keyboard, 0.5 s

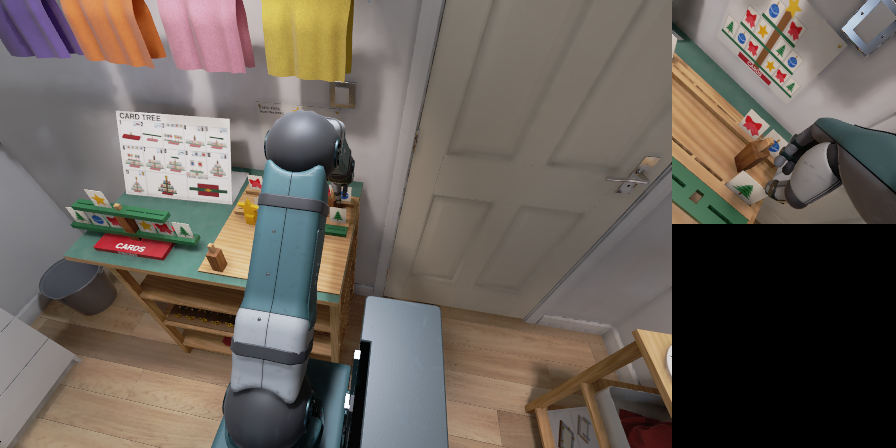R 13 671 745, 0 100 0, 18 0 98, 19, tips 15 30 124, 21 64 125, 4 64 126. Base. Head -80 47. Camera 1650, 0 73 68, 100 0 0

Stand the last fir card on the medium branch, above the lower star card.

> d2 f53 s4 e1 x1
